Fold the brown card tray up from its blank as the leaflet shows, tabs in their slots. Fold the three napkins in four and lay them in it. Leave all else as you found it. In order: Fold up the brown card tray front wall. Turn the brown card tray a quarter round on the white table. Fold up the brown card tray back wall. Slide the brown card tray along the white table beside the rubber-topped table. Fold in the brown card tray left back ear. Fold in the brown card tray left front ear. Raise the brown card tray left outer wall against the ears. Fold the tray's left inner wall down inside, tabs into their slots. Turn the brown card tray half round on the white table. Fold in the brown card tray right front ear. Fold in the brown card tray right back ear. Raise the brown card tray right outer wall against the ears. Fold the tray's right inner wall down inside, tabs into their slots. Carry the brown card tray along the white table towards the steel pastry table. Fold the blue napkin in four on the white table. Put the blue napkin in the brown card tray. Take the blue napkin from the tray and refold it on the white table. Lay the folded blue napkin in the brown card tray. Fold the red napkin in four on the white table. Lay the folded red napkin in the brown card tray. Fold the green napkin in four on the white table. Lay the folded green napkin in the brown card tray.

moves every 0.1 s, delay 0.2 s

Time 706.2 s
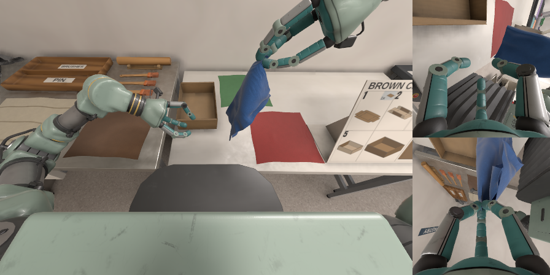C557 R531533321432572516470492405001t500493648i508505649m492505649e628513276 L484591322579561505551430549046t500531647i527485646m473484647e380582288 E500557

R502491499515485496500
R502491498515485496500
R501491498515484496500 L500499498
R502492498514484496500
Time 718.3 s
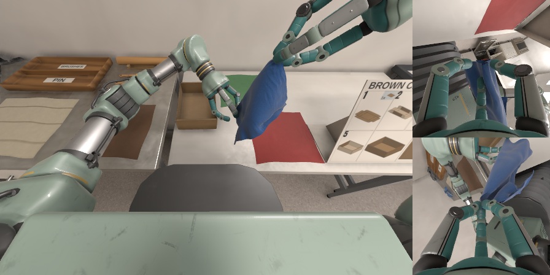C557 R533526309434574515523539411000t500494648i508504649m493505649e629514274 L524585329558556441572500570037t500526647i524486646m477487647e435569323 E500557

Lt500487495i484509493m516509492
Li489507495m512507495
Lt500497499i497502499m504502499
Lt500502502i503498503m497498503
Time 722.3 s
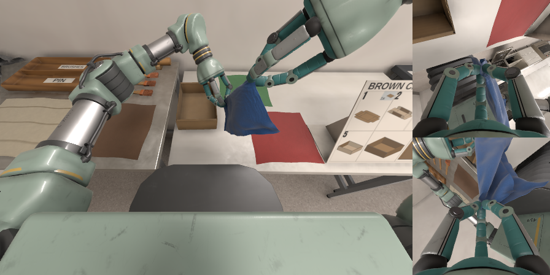C557 R522534305441579519504526403000t500493648i508504649m493505649e623506277 L515584341543575449585486551001t500510645i506495642m494495643e437553325 E500557

R477519493493512497500 L483488519516512504500i492506495
R477520493493512497500e476480511 L483488519516511504500
R477520494493512498500 L483486518516512504500
R477521494493512498500 L484486517516511503500
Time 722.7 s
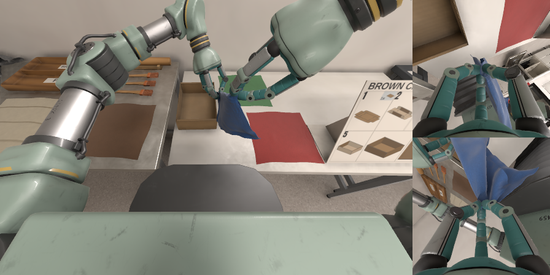C557 R515541303446582519491517402000t500493648i508504649m493505649e616500281 L510581348534585459591481536000t500510645i506496643m494496643e437543326 E500557

R477522496493512498500 L484485516516512503500
R477522497493512497500 L484485515516511503500
R477522498492512497500 L483485514516512503500
R477522499492512497500 L483485513516511503500
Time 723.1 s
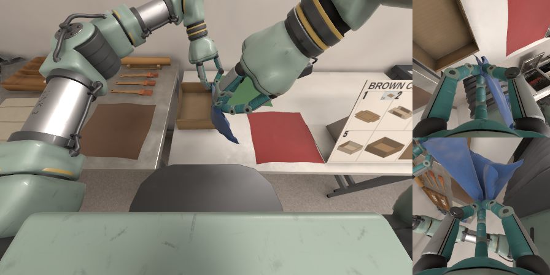C557 R508548302451585519478509403000t500493648i508504649m493505649e608493285 L504577355526592471596479520000t500510645i506496643m494496643e437534325 E500557

R477522500492512497500 L483486512517512503500
R477522502493512498500 L484486510517511503500
R478521503493512498500 L483487509516512503500i492506495
R478521504493512498500 L483487509516511503500
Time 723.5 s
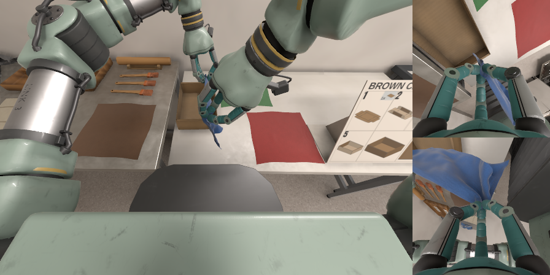C557 R501556302457588518465501406000t500493648i508504649m493505649e596488290 L499572360520597486598480503000t500510645i506496643m494496643e435528324 E500557

R478520504493512497500e462495514 L483488508516512504500
R479519504493511497500e464496513 L484488507515511503500t500490495
R485513503495508498500 L489491504511508503500
L494494502506504501500
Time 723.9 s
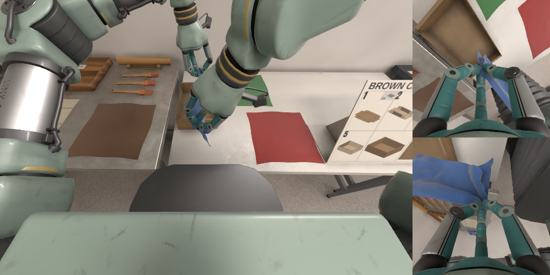C557 R494563304462591516452495412000t500493648i508504649m493504649e584486295 L494568364516599502598485487000t500510645i506496643m494496643e429524322 E500557

hold
Lm510507494
hold
L500499498
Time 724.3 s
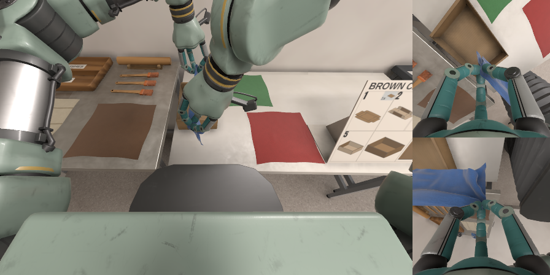C557 R492566305464592515447493415000t500494648i509504649m493504649e578485297 L492567365514599508597487481000t500510645i506496643m494496643e426522321 E500557

R499499498 Li491506495
hold
hold
Li491506494
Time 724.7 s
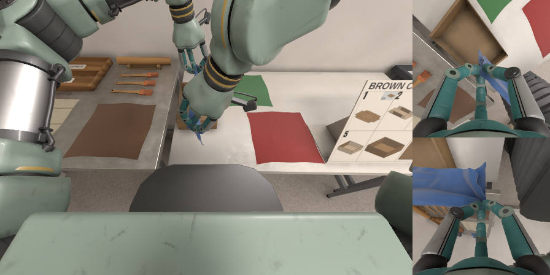C557 R492566304463592515448493415000t500494648i509504649m493504649e578485297 L492567365515599508597487481000t500510645i506496643m494496643e426522321 E500557

hold
B500498500
B500489500
B500474499
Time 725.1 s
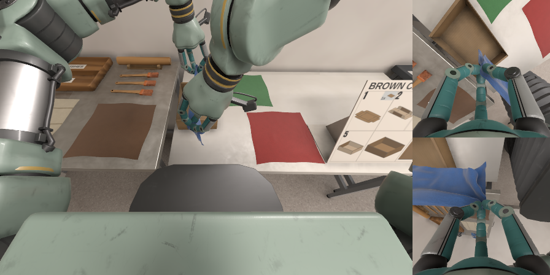C557 R491566304463592515448493415000t500494648i509504649m493504649e577485297 L492567365515599508597487481000t500510645i506496643m494496643e426522321 E500557

B499459499
B499451499
B499452499
B500462499
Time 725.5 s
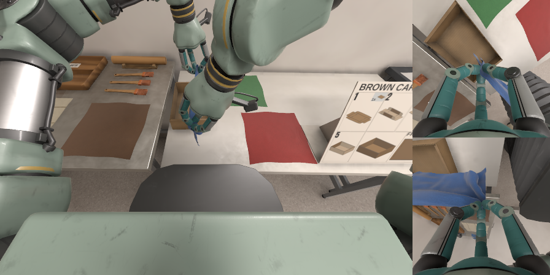C557 R493566304464592515447493415000t500494648i509504649m493504649e578485297 L493567365515599508597487481000t500510645i506496643m494496643e426522321 E500557

B500480499
hold
hold
hold
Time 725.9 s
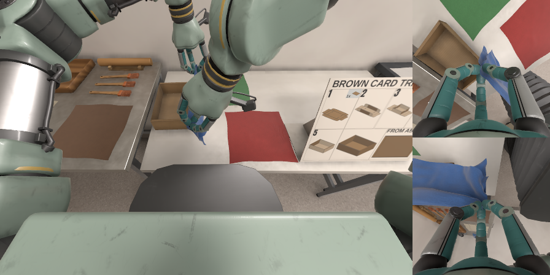C557 R490566304462591515448492415000t500494648i509504649m493504649e573484297 L490567365513599508597488481000t500510645i506496643m494496643e422522321 E500557

hold
hold
hold
hold
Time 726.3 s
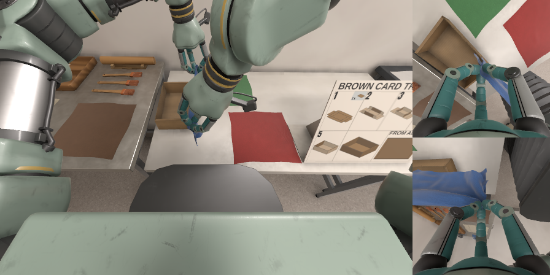C557 R492566304464592515448493415000t500494648i509504649m493504649e579485297 L492567365515599508597487481000t500510645i506496643m494496643e427522321 E500557

hold
hold
hold
hold
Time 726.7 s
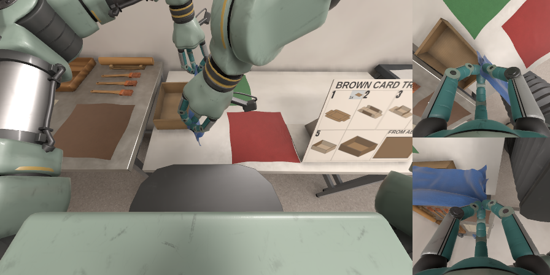C557 R491566304463592515448493415000t500494648i509504649m493504649e577485297 L492567365514599508597487481000t500510645i506496643m494496643e426522321 E500557

hold
hold
hold
hold
